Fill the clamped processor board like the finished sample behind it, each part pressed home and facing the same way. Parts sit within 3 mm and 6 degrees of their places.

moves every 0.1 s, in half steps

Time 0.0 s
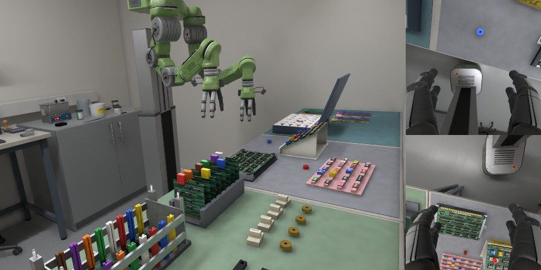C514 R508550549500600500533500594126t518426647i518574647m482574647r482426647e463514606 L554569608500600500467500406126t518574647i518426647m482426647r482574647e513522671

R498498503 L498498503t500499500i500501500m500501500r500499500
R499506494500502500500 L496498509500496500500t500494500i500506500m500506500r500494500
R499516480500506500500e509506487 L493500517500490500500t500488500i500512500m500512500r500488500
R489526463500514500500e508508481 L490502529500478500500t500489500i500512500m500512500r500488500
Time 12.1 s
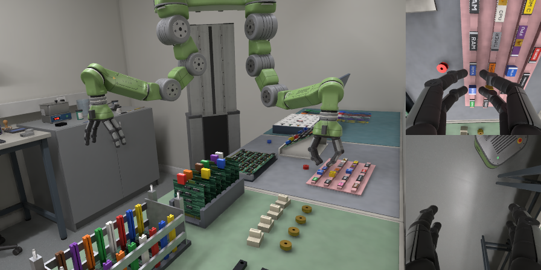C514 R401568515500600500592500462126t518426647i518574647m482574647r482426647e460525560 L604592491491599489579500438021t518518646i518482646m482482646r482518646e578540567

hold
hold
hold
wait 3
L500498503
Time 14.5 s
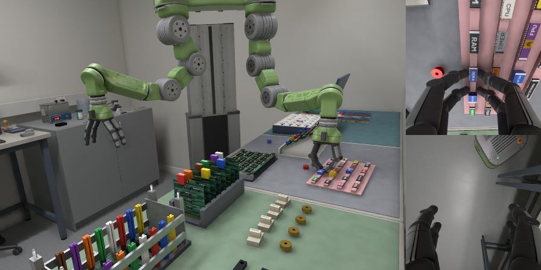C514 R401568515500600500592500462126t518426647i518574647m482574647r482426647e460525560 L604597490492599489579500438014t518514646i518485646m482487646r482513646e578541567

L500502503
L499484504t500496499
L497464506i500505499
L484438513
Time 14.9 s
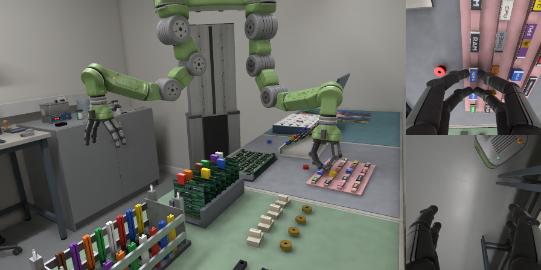C514 R401568515500600500592500462126t518426647i518574647m482574647r482426647e460525560 L604594491492599489579500438012t518514646i518486646m482492645r482508645e578540568

L465428530500498500500i500504499
L436444550i500505499
L414472567501496501500
L401492577501496501500t500495499i500507498m500501500r500498500
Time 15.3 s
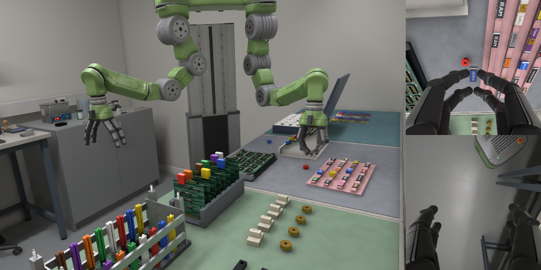C514 R401568515500600500592500462126t518426647i518574647m482574647r482426647e460525560 L592583500492599488580499440012t518514646i518485646m482492645r482508645e572541577

L400498578501496501500
L400500575501496501500m500502500
L401504574501496501500i500506498m500501500r500500499
L408510572501496501500t500497498i500505498m500499500r500501500
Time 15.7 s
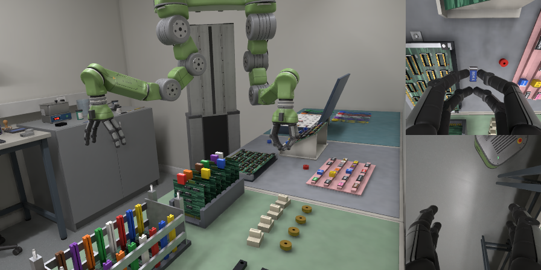C514 R401568515500600500592500462126t518426647i518574647m482574647r482426647e460525560 L571583515493599488582499442012t518513647i518486646m482493645r482507645e567542596

L419516564500496503500t500498499i500504499r500502501
L443524545i500503499m500498501r500502501
L470528524501498501500t500496499i500505498m500499500r500501500
L490520510m500501500r500499500
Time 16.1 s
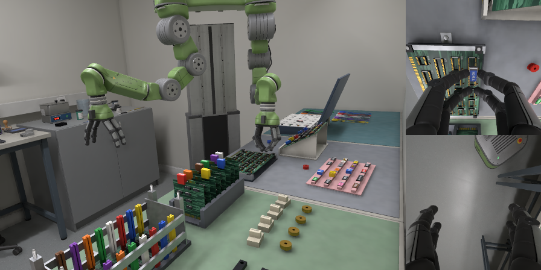C514 R401568515500600500592500462126t518426647i518574647m482574647r482426647e460525560 L559587524493599488583499444012t518514647i518486647m482491645r482509645e569542607

L497508503
L500502503500500503500m500501500
L501500501t500497499i500504499m500499500r500501500
Li500503499
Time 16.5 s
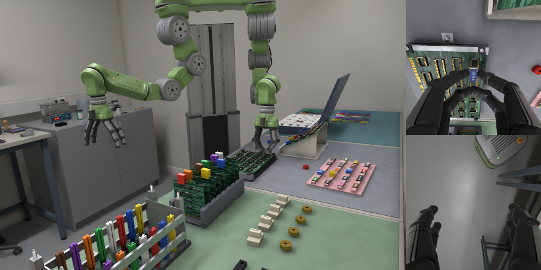C514 R401568515500600500592500462126t518426647i518574647m482574647r482426647e460525560 L558589525492599489583500445012t518514647i518486646m482492645r482508645e569542607

Lt500498499m500498500r500502500
Li500503499m500498501r500502501
Lm500498501
Lt500496498i500505498m500501499r500499499
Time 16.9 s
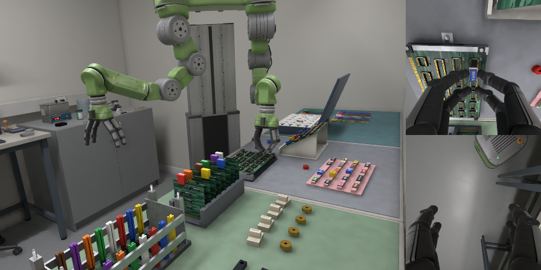C514 R401568515500600500592500462126t518426647i518574647m482574647r482426647e460525560 L558589525492599489583500445012t518514647i518485647m482490646r482510646e569542607

Lt500496499m500502499r500498499
Li500506498
hold
hold
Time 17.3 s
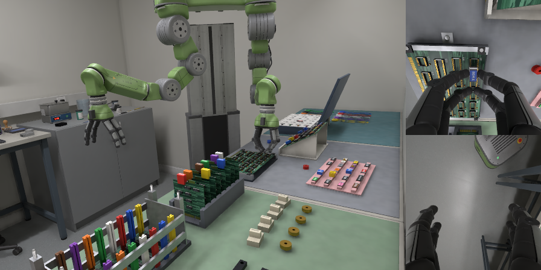C514 R401568515500600500592500462126t518426647i518574647m482574647r482426647e460525560 L558589525492599489583500445012t518513647i518486646m482492645r482508645e569542607

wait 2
Lt500497499i500504499m500499501
Lr500501501
Lt500498499i500503499m500498501r500502501
hold
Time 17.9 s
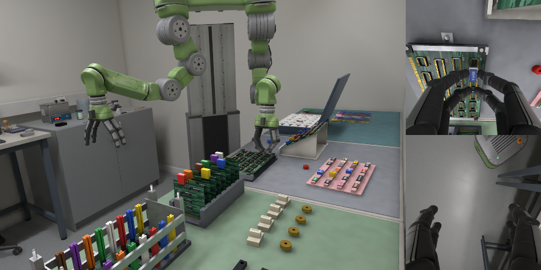C514 R401568515500600500592500462126t518426647i518574647m482574647r482426647e460525560 L558589525492599489583500445012t518514647i518485647m482490646r482510646e569542607

Li500503499
L503504506r500501500
L507506510499500499500
L507510510t500497499i500504499m500501500r500499500
L507512507i500505498m500502499r500498499
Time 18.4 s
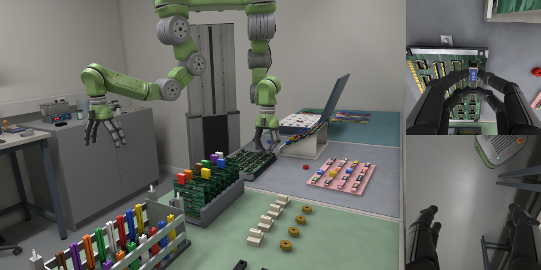C514 R401568515500600500592500462126t518426647i518574647m482574647r482426647e460525560 L559590526493599488583500445012t518514647i518485647m482490646r482510646e569542609

L504512504t500496498i500506498r500497499
L501510501t500496499i500505499r500499500
L500506500t500497499
L500504500i500504499
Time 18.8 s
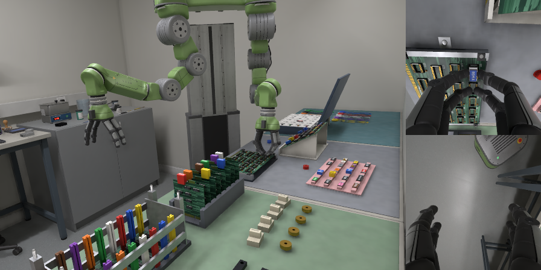C514 R401568515500600500592500462126t518426647i518574647m482574647r482426647e460525560 L560592526493599488583500445012t518513647i518485647m482491645r482508645e569542609

L501504501t500499499i500502499
L501504501t500501500i500500499m500499500
Lt500501500i500499500m500498500r500501500
Lt500502500i500498500m500497500r500502500
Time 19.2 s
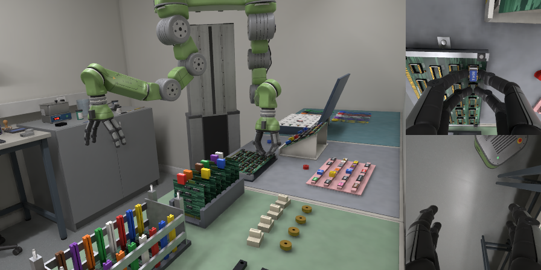C514 R401568515500600500592500462126t518426647i518574647m482574647r482426647e460525560 L560593526493599488583500445014t518515647i518485647m482491645r482509646e569542609

Lt500503500i500497500m500497500r500503500
Lt500503500i500496500m500497501r500503500
Li500496500m500498500
hold
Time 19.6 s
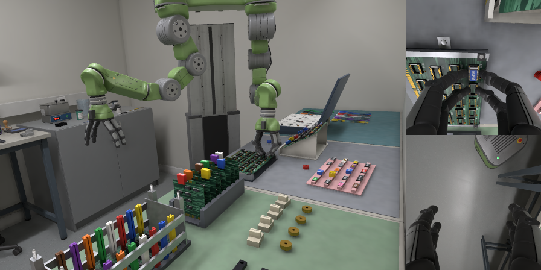C514 R401568515500600500592500462126t518426647i518574647m482574647r482426647e460525560 L560593526493599488583500445019t518517647i518482646m482488645r482512646e569542609

Li500497500
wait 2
Li500499500
Li500500501
Lt500501500
hold
L501496501
L501490501t500499500
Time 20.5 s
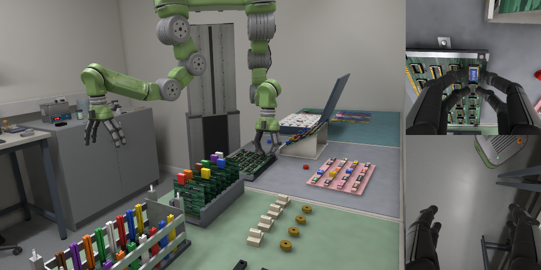C514 R401568515500600500592500462126t518426647i518574647m482574647r482426647e460525560 L560592526493599488583500445022t518518647i518480647m482487645r482512646e569542609

L500484500t500495500i500506500m500501502r500497501
L499482499
L499486499t500495500i500506500m500502502r500497501
L497492497t500495500i500506499m500504500r500495500
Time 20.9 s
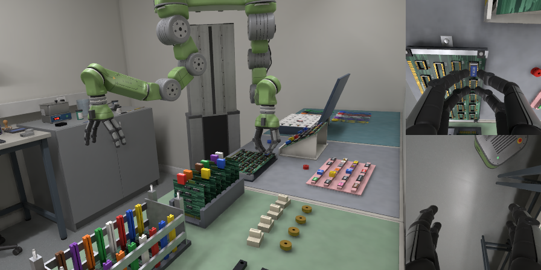C514 R401568515500600500592500462126t518426647i518574647m482574647r482426647e460525560 L559589526493599488583500445011t518513647i518486647m482488647r482510647e569542609

L497498497t500495500i500506500m500505500r500495500
L497502497t500495500i500506500m500506500r500495500
L499506499t500495500i500505500m500505500
L500508500t500495500i500506500m500504500
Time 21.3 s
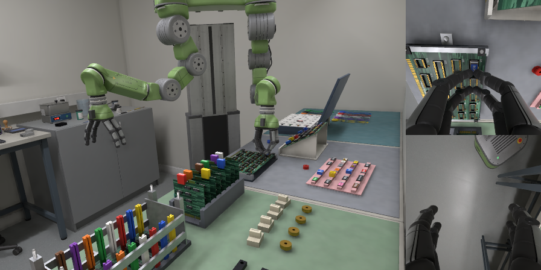C514 R401568515500600500592500462126t518426647i518574647m482574647r482426647e460525560 L558590525493599488583500445000t518507647i518492647m482493648r482506647e569542608

L501510501t500497499i500505498m500506497r500493497
L503512503t500495498i500508497m500510496r500491496
L503516503i500508496r500491496
L501522504i500508497
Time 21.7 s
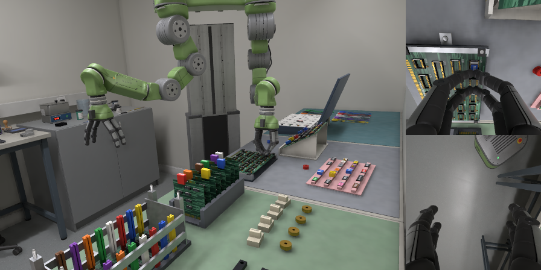C514 R401568516500600500592500462126t518426647i518574647m482574647r482426647e460525560 L558591525493599488583499445000t518506646i518493646m482494647r482506647e569542608

L501526504
L503532506
L503534506
hold
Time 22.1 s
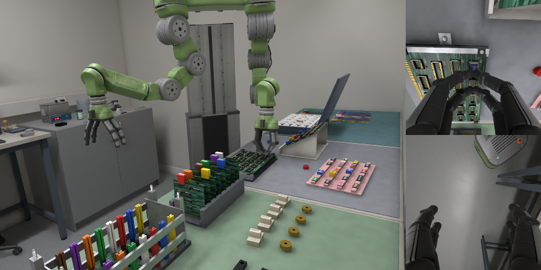C514 R401568516500600500592500462126t518426647i518574647m482574647r482426647e460525560 L558591525494599488583498445000t518505646i518493645m482494647r482506647e569542608

hold
hold
L503518506
L504504504
L511482500501498504500t500500499i500503499m500504497r500496497
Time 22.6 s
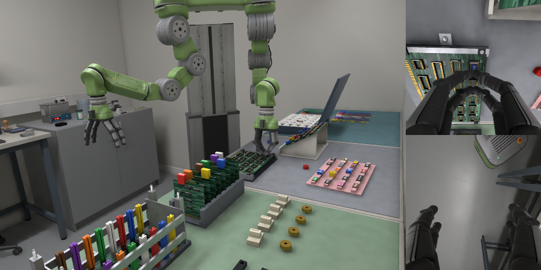C514 R401568515500600500592500462126t518426647i518574647m482574647r482426647e460525560 L558591525494599489583499445000t518506646i518494646m482494647r482506647e569542607

L524460490500494503500t500507500i500494500m500495499r500506499
L548456472500482503500t500512500i500489500m500489499r500512499
L571470457504464501500i500489500m500489500r500512500
L586486448508442503500i500492501
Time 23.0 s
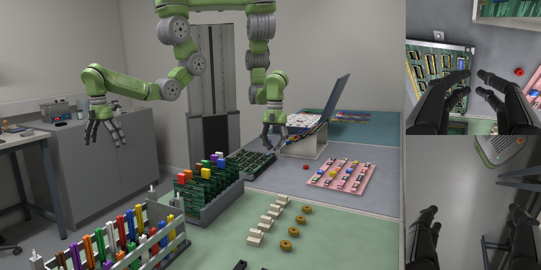C514 R401568515500600500592500462126t518426647i518574647m482574647r482426647e460525560 L566584521493599489588501453011t518514646i518487646m482488646r482512646e567542600

L592496445511424503500
L596502443511408503500
L598502448511400500500m500499500
L596502452510398499500
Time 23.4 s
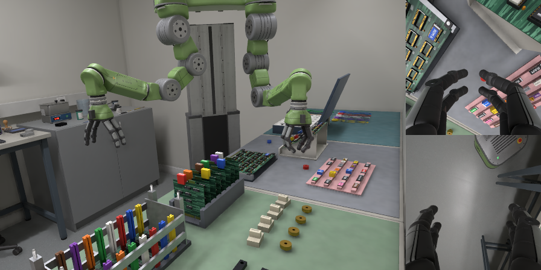C514 R401568515500600500592500462126t518426647i518574647m482574647r482426647e460525560 L585584509495600494599505509020t518518646i518482647m482482646r482518646e570543583

L595500456508398497500
L592498459508398494500
L592498462508396494500
L588500463507396493500
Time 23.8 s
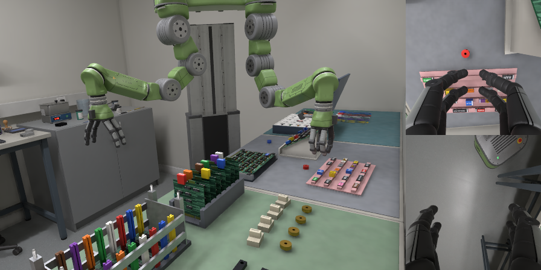C514 R401568515500600500592500462126t518426647i518574647m482574647r482426647e460525560 L607584499500600500559500581020t518518646i518482647m482482646r482519646e578541567

L586498465506396492500
L583496465503398489500
L581498465501398487500
L575500465501398487500
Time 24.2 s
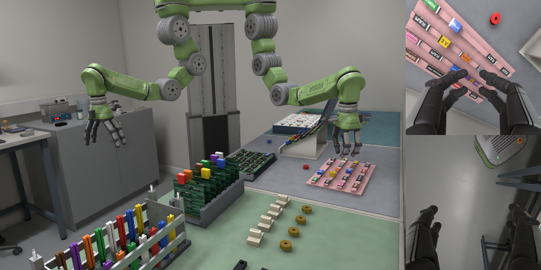C514 R401568515500600500592500462126t518426647i518574647m482574647r482426647e460525560 L625584491504600506488494599020t518518646i518482647m482482646r482519646e587537554

L569506467499400487500
L554520472499412487500
L537532480499428487500
L517534491499450490500
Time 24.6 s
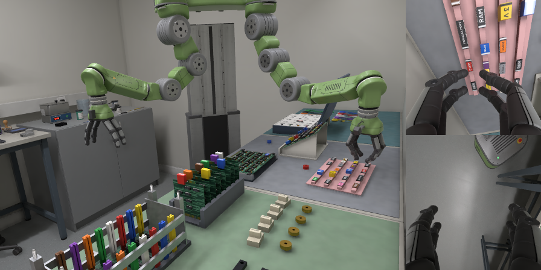C514 R401568515500600500592500462126t518426647i518574647m482574647r482426647e460525560 L637588485507599511431497572020t518518646i518482647m482482646r482519646e594531545

L503528500497470494500
L497516503497488497500
L497504503499496499500
hold
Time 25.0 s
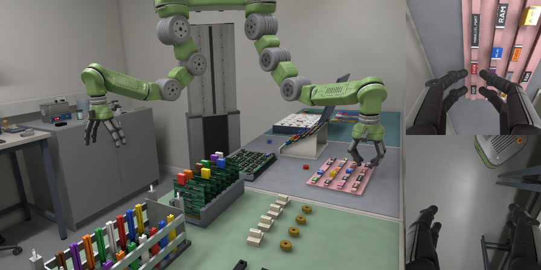C514 R401568515500600500592500462126t518426647i518574647m482574647r482426647e460525560 L638592485508599511421500562020t518518646i518482647m482482646r482519646e594531545

hold
hold
hold
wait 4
L500512503
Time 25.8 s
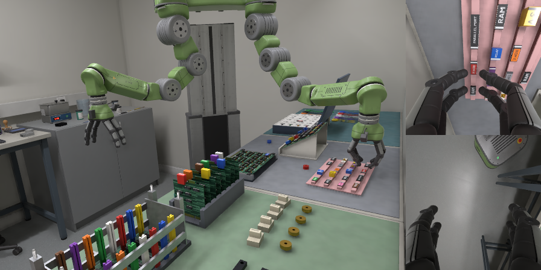C514 R401568515500600500592500462126t518426647i518574647m482574647r482426647e460525560 L638592485508599511421500562020t518518646i518482647m482482646r482519646e594531545

L500526503
L499528504
L500520503
L500512503
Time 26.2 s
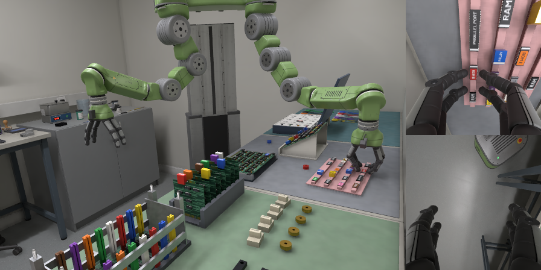C514 R401568515500600500592500462126t518426647i518574647m482574647r482426647e460525560 L638597485508599511421500562020t518518646i518482647m482482646r482519646e594531545

L500508503t500498500i500503500m500503500r500498500
Lt500495500i500505500m500505500r500496500
hold
Lt500499500i500501500m500501500r500499500
